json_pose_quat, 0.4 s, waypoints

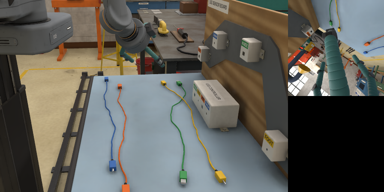R 428 194 162, 28 77 -57, -20 -53 -82, 128. Base. Camera 497 -869 460, -8 91 -40, 100 8 0
{"arm": {"position": [0.428, 0.194, 0.162], "rotation": [0.457, -0.872, 0.158, -0.077], "gripper": 0.128}, "base": [0.000, 0.000, 0.000]}

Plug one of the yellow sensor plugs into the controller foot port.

{"arm": {"position": [0.428, 0.195, 0.162]}, "base": [0.005, -0.027, 0.082]}
